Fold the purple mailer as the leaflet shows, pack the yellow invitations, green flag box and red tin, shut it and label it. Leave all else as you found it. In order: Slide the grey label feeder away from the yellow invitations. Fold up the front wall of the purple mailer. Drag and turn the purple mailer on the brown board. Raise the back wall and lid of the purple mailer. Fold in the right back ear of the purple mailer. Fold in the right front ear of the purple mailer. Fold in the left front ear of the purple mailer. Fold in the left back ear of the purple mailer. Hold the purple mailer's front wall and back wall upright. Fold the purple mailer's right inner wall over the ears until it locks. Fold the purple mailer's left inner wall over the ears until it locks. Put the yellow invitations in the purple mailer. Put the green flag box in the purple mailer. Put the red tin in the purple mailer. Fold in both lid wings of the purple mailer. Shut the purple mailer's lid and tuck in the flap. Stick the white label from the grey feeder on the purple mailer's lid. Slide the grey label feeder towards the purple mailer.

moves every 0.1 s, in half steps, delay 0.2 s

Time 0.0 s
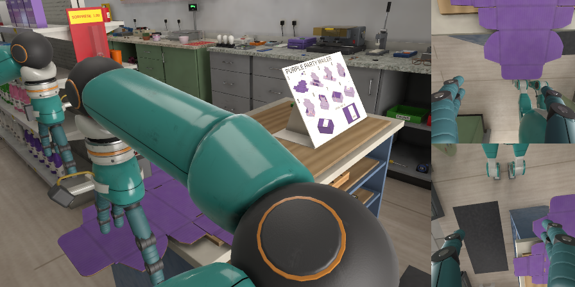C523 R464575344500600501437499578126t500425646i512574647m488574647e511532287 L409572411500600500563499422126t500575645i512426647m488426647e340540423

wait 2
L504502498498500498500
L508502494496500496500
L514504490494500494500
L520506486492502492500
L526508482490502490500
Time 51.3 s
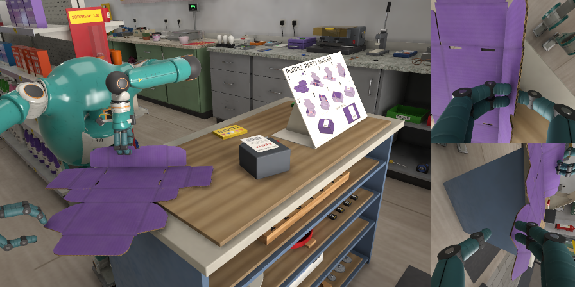C523 R380620415567557547547418533039t500471645i512527647m488528647e311579455 L419609493499599487506513599001t500521627i512504626m488503629e470553555

R544502522500502500500
R542500520
R536494518 Lt500493497i500507496m500505496
R526484512
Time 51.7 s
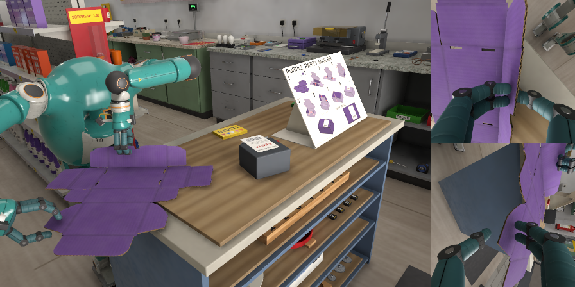C523 R390621419567557547547418532039t500471645i512527647m488528647e311580455 L419608492499599488506512599001t500521628i512504627m488503630e470553555

R512476506
R504470502 Li500508495
R502468500
R506476500500502500500
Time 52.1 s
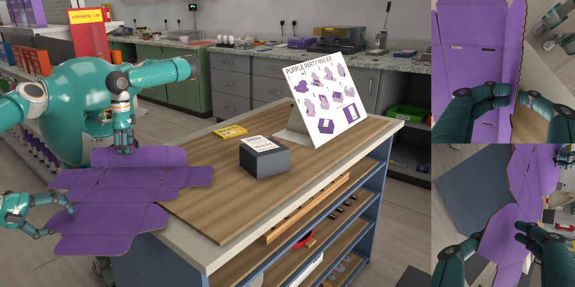C523 R394617422567557546547418532039t500471645i512527647m488528647e311578455 L419608492499599488505512599001t500521628i512504627m488503630e470552555

R512486498500504500500 L500500502
R534494496500510500500 L500500504500494500500
R560500496500516500500e518498498 L502500508500486500500i500508493m500504497
R576508497500520500500e522500498 L504500512500478500500
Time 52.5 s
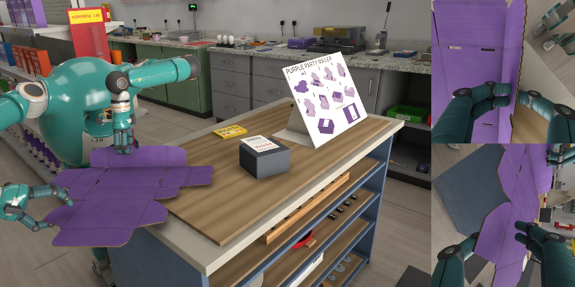C523 R397612421568558545548418531039t500471645i512527647m488528647e312577455 L419608493499599488505512599001t500521628i512504627m488503629e470552555

R578514499500522500500 L504500514502474500500
R566518502500520500500 L504500514502472500500e502486506
R552520504500516500500 L504500514500472500500
R534518502498510500500 L504500514500472500500
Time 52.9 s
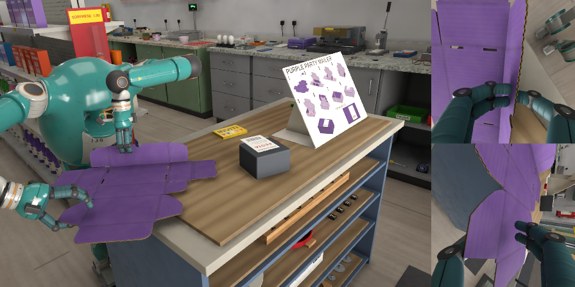C523 R413614420574557535552418524039t500471645i512527647m488528647e318578454 L420608495501599488488512599000t500521627i512504626m488504629e471551556

R522512504500506500500t500504500i500495500m500495500 L504502516500472500500
R518496516504510508500t500501500i500488500m500488500 L506502516500472500500
R522482532508514518500t500504499i500496499m500496499 L506500516502470500500
R536462556514522530500t500503500i500497500m500497500 L504500516502470500500
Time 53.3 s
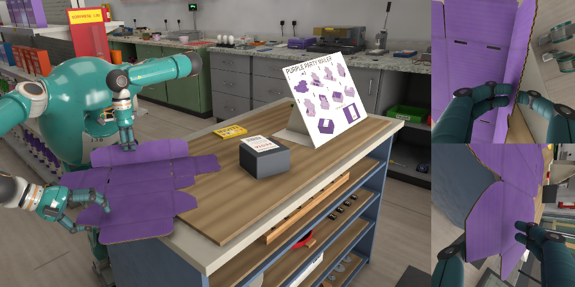C523 R420617421576558529555418519036t500472645i512526647m488526647e319579454 L421608498504599488468513594001t500521628i512505626m488502629e472549558

R551450576522532542500t500501500i500498500m500498500 L504502516500472502500
R557442584524536548500t500506498i500493498m500493498 L506502516500472502500
R557440586524536548500t500513496i500488496m500488496e574430499 L506500516500472500500
R557442586526536548500t500516494i500487495m500487495e586432507 L504500516500472500500t500493498i500508493e502490506
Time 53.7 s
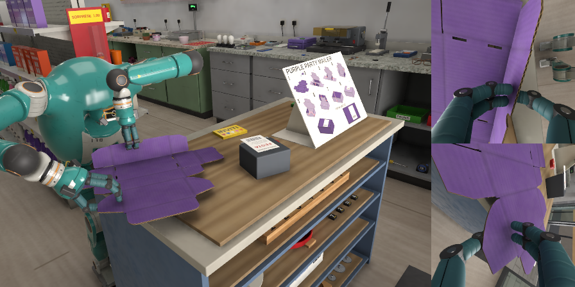C523 R428609434565572524575434497028t500474645i512520647m488520647e325567453 L422608502506599489448512585001t500521628i512505626m488502630e473549559

R557442584526538548500t500513496i500489497m500489497 L502500516500474500500e502490506
R559442584526538548500t500508497i500492498m500492498 L502502510500484500500e504494506
R555448580524534546500t500492505i500508504m500508504
R534466550514522528500t500496504i500506503m500505503 L502502500502498502500
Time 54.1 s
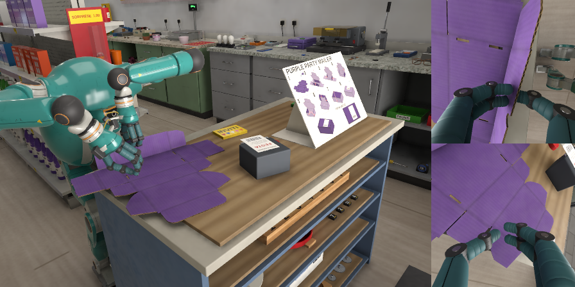C523 R439598451546585525587462469002t500489640i512508642m488508642e340556455 L423608505508599490434513574001t500521628i512506625m488502630e474547560

R512490516504508510500t500493505i500510504m500510504
hold
hold
R500500500
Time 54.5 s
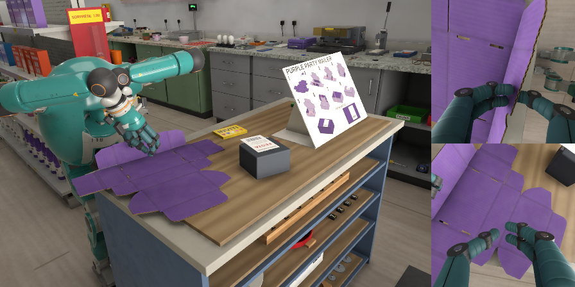C523 R446591462531591528586486451011t500485645i512513646m488513646e356550460 L423608505508599491432512572001t500522628i512506625m488501630e474547560

hold
R500504502504504502500
R504520510516520506500
R508536520528536512500
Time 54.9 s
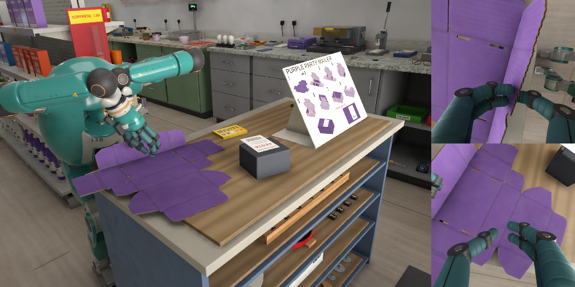C523 R446591462531591529586486450014t500483645i512515646m488515646e356550460 L423608505508599491432512572001t500522628i512506625m488501630e474547560

R508544524534544514500
R508544524536546514500
R508544522536546514500
R508544522534544514500
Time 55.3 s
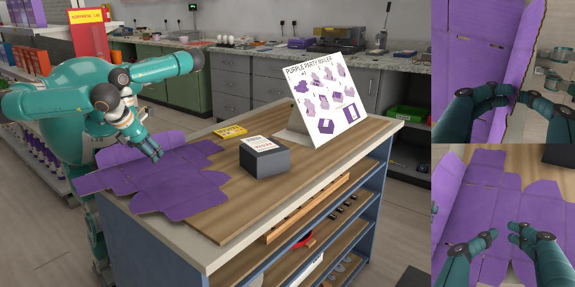C523 R448600467533585540567509426015t500483645i512515647m488515646e355556459 L423608505508599491432512572001t500522628i512506625m488501630e474547560

R506540518528534510500e488522494
R502536514520524508500
R502530508510512504500
R502524504
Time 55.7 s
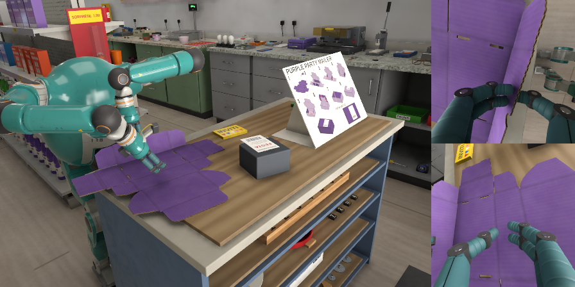C523 R449607471538579548546529416015t500483645i512515647m488515647e354561458 L423608505508599491432512572001t500522628i512506625m488501630e474547560

R506516506500496500500
R510510508500490500500
R514504510500488500500
R514502514500488500500
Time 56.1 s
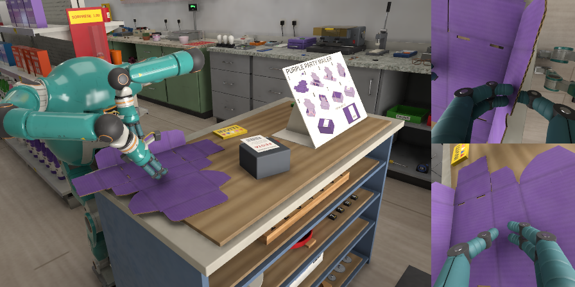C523 R450612472538578550545532416014t500483645i512515647m488515646e354564457 L423608505508599491432512572001t500522628i512506625m488502630e474547560

R516502514500488500500
R516502514500488500500
R512504510500490500500m500502501
R508506506500494500500
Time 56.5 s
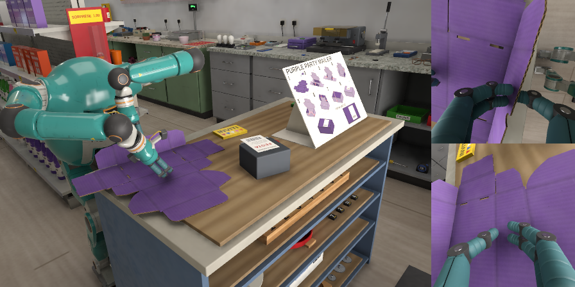C523 R453612475533578553552532421014t500483645i512515647m488514646e360565460 L423608505508599491432512572001t500522628i512506625m488502630e474547560

R504508504500496500500m500504501
R502510502m500505502
hold
R500508502500500500500m500507503
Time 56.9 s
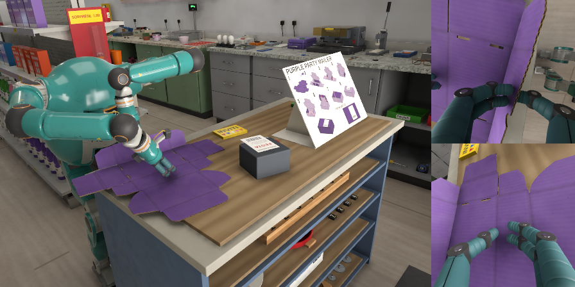C523 R455613476531578554556531423013t500483645i512515647m488512645e364566461 L423608505508599491432512572001t500522628i512506625m488502630e474547560

hold
Rm500509504
hold
Rm500510504
Rm500511504
R506508506m500511505
R512508512m500512505
R516510516m500513505 L502502498500500500500
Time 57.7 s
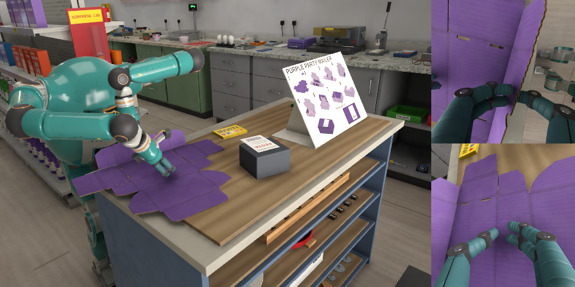C523 R455612476531578554556531423013t500483645i512515647m488513645e364566461 L423608505508599491432512572001t500522628i512506625m488501630e474547560

R516510516m500513505
R516510516m500514505
R516510516 L502502496
R514512514m500515505
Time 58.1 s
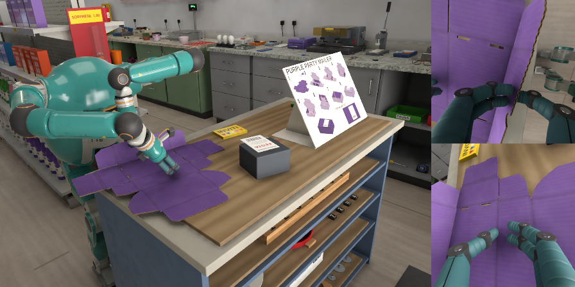C523 R458612479531578554556531423013t500483645i512515647m488513646e367566463 L423608505508599491432512572001t500522628i512506625m488502630e474547560

R510512512 L502502498
R506508508m500516505 L502502498
R504506504
R502500502m500516504
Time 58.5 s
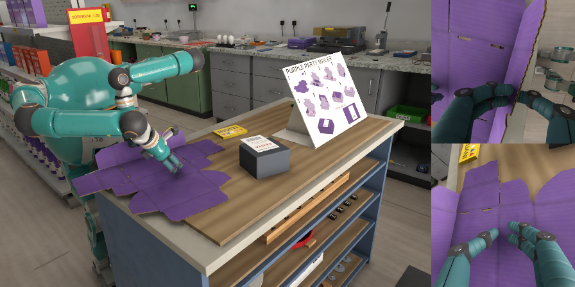C523 R460612481531578554556531423014t500483645i512515647m488514647e369566464 L423608505508599491432512572001t500522628i512506625m488502630e474547560

R500494498
R494494488
R486496478m500509501e486492492
R480500472m500504500e482494490
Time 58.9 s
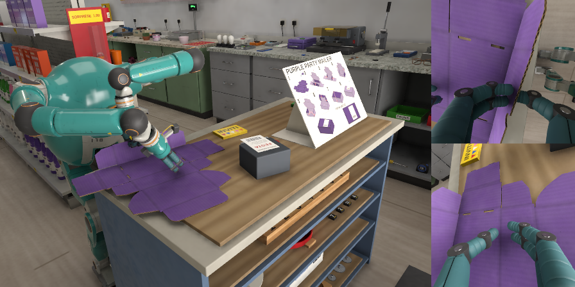C523 R460610481531578554556531423019t500483645i512515647m488524650e368565464 L423608505508599491432512572001t500522628i512506625m488502630e474547560

R480504472m500500499e482496492
R486510480m500498499e490504494 Lm500506496
R494518492m500496499e494506498
R498522498m500495499e498510500
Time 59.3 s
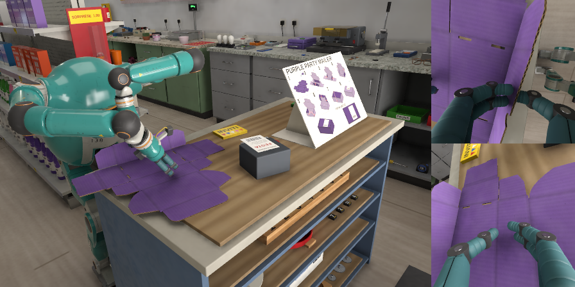C523 R456611476531578554556531423019t500483645i512515647m488524648e365565462 L423608505508599491432512572000t500522628i512506625m488502630e474547560

R496528500m500495500
R496526502m500496500
hold
hold
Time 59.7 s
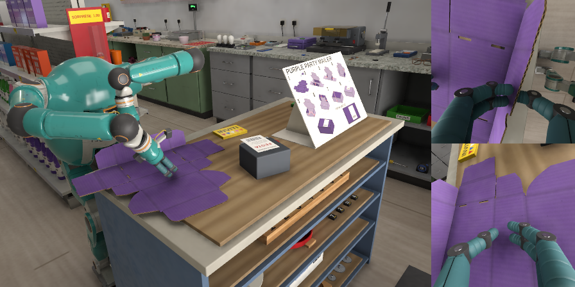C523 R456612475532578554556530423015t500483645i512515647m488516646e365565462 L423608505508599491432512572001t500522628i512506625m488502630e474547560

Rm500503503
hold
Rm500504503
Rm500506503
R496506504m500506504 L500502498500506500500
R494494504m500507504 L500502498500514500500
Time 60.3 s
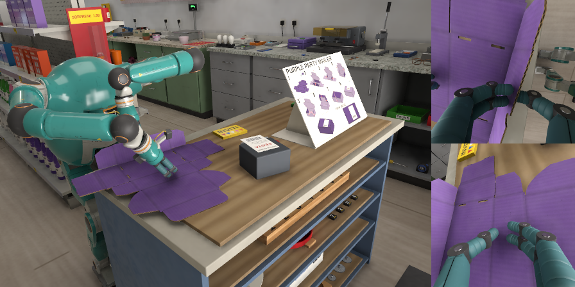C523 R456612475532578554556530423013t500483645i512515647m488513645e365566462 L423608505508599491432512572000t500522628i512506625m488502630e474547560

R492488500500500504500 L500500498500516500500
R488486492498502504500m500505502 L500500498500516500500
R482490484496504506500m500500499 L498500498500516500500
R476498480496504508500m500497498 L498500500500516500500
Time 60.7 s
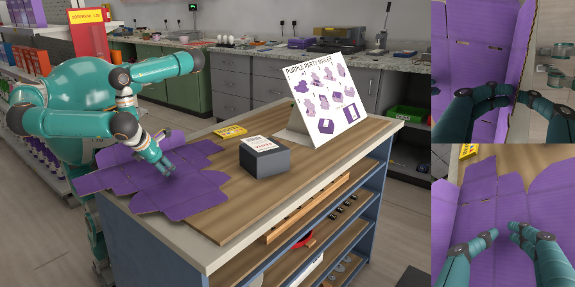C523 R454610474530579553555531422016t500483645i512515647m488519649e364564461 L423608505507599490440512579000t500522628i512506625m488504629e474547560

R480508482496504506500 L498500500500510500500
R486514490
R494520496 Lt500493498i500509492m500502498
R498522498500500502500
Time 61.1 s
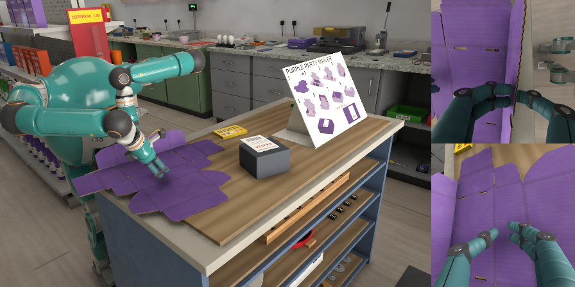C523 R450611471528582550552531420015t500483645i512515647m488517647e361563460 L423608505507599490446512583000t500522628i512505625m488505628e475548561

R498520500
hold
Rm500504502 Lm500501500
hold
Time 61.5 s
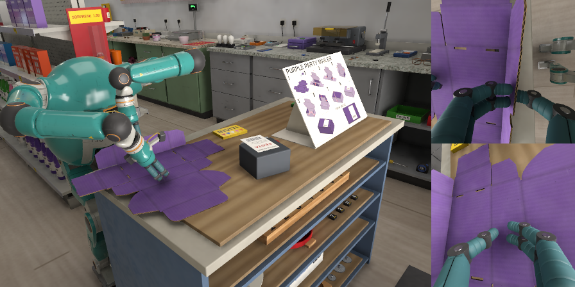C523 R450613470529582550551531420013t500483645i512515647m488512645e361564460 L423608505507599490446512583000t500522629i512505625m488505628e475548560

Rm500506503
Rm500507503
Rm500508504
hold
Rm500509504
Rm500510504 L498498500
Rm500510505
Rm500511505
Rm500512505
hold
Rm500513505 L504488494504502502500
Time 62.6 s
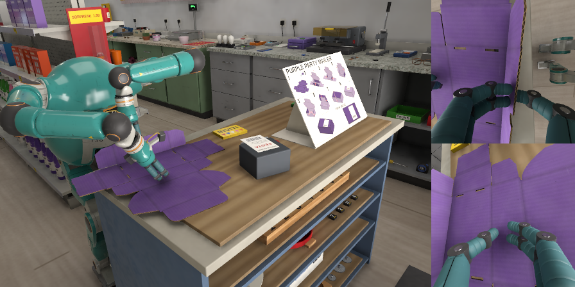C523 R450612470529582550551531420013t500483645i512515647m488513645e361564460 L423607505507599490446512583000t500521629i512505626m488505629e474548560

Rm500514505 L510460484512500508500
L516442474516500512500i500509491m500500501
Rm500515505 L522438468518500512500
R498518502 L526440462518500512500
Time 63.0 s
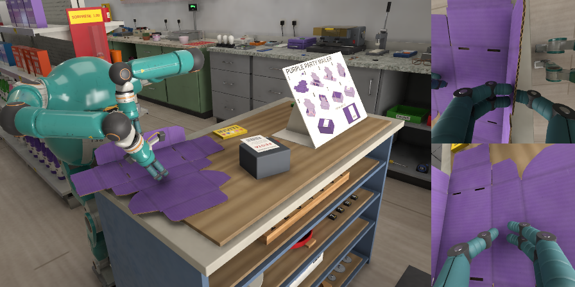C523 R450612470529582550551531420013t500483645i512515647m488513646e361564460 L424602503503600495445506584000t500521629i512505626m488505629e474547560

Rm500516505 L528444458518500512500
L532450454518500512500
Rm500517505 L536456448518500510500
Rm500518505 L536464450516500510500
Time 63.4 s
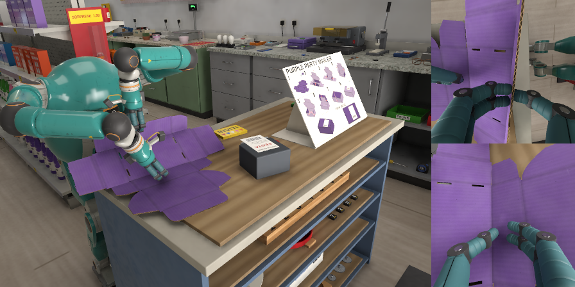C523 R450612470529582550551531420013t500483645i512515647m488513646e361564460 L430588493492599511446487583000t500521629i512505626m488504630e466544553

L532474456514500508500
Rm500518505 L524484468510500506500
Rm500519505 L514494482
L506500496498500498500
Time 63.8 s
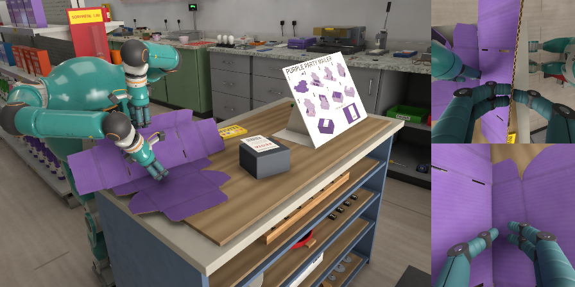C523 R450612470528582550551531420014t500483645i512515647m488514646e361564460 L435582485486597521448475581000t500521629i512505626m488504630e455543545

Rm500519505 L498506508494500496500e528488520
R498518500m500520505 L488514520492500496500e546482534
R498516500 L478524534488500492500e560482546
R500508500 L472532542484500490500e564488552
